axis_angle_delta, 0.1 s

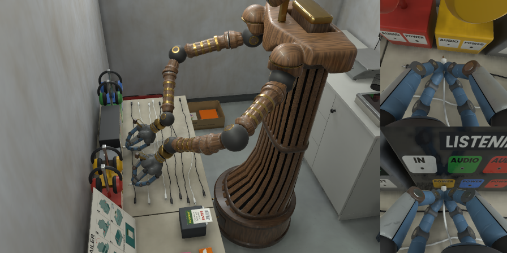R 849 55 53, 81 0 -59, -41 -71 -57, 4, tips 0 -11 177, 9 1 177, 1 13 179, -13 -2 178. L 814 340 57, 69 9 -72, 60 -63 49, 7, tips 0 13 179, 13 0 179, 1 -13 180, -14 1 180. Base. Camera 723 1539 1381, -12 -76 -63, -99 15 1

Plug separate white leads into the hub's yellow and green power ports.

right position: 0.8 -0.1 0.0; rotation: 0.06 -0.97 -0.25 0.2; gripper: 0.0; thumb: 0.0 0.8 -0.5; index: -1.3 0.0 -0.8; middle: -0.1 -1.6 -0.9; ring: 1.5 0.2 -0.9
left position: 0.0 0.0 0.0; gripper: 0.0; thumb: 0.0 -0.1 0.0; index: -0.1 0.0 0.0; middle: -0.6 1.0 -0.6; ring: 1.1 -0.7 -0.6
base: 0.0 0.0 0.0
